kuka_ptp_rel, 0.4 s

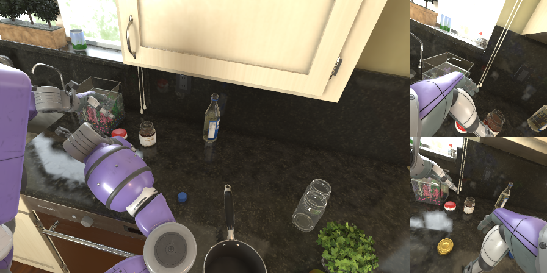R joints 127 1 -69 109 -112 87 -96, 374 204 176, -14 25 -96, 88 47 0, 80, tips 15 -1 124, 21 94 125, 4 94 125, -12 95 122. L joints 108 111 -60 133 -122 64 -54, 446 455 201, 76 -24 -61, -26 -96 5, 90, tips 15 5 125, 21 -99 125, 4 -99 125, -12 -100 122. Torso joints 369. Camera 289 -379 726, 46 64 -62, 84 -53 9

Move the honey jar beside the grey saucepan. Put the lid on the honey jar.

R: PTP_REL {A1 6.64, A2 -9.22, A3 -17.88, A4 -13.87, A5 8.42, A6 -24.96, A7 -27.98}
R: GRIP(80.0)
L: PTP_REL {A1 -6.15, A2 -11.13, A3 -5.68, A4 -8.75, A5 -10.86, A6 -1.95, A7 -0.80}
L: GRIP(89.6)
